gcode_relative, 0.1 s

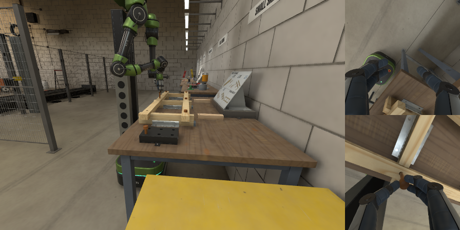R 207 -84 148, 4 -11 -99, 51 -85 11, 9, tips 0 -13 144, 12 12 146, -12 15 146. L 68 613 147, 0 0 -100, 87 50 0, 60, tips 0 39 146, 12 -38 146, -12 -38 147. Base. Camera 440 -1326 306, -9 95 -29, 99 10 1

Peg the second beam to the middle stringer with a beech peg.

T1 G91 G1 X0.0 Y0.0 Z-1.1 A0.0 B0.0 C0.0 S0.0
T2 G91 G1 X0.0 Y0.0 Z0.0 A0.0 B0.0 C0.0 S60.5
